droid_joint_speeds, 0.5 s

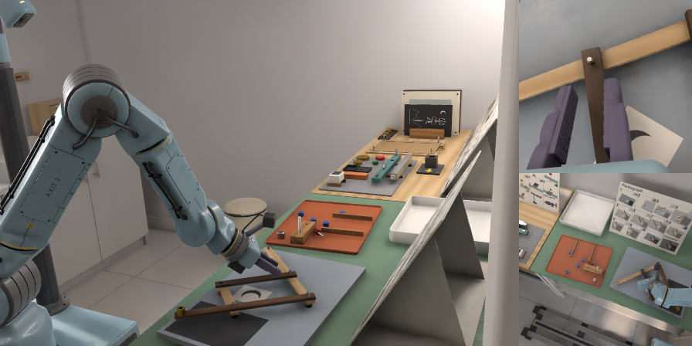R joints -19 31 31 130 46 -39 155, 454 348 58, 62 43 -66, 56 -83 0, 25. Torso joints 417. Base. Camera 883 -510 559, -44 85 -28, 89 44 -7

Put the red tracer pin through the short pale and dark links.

[-0.02, -0.24, -0.04, -0.03, 0.13, 0.28, -0.21, 0.65, 0.000, 0.000, 0.000, 0.000]
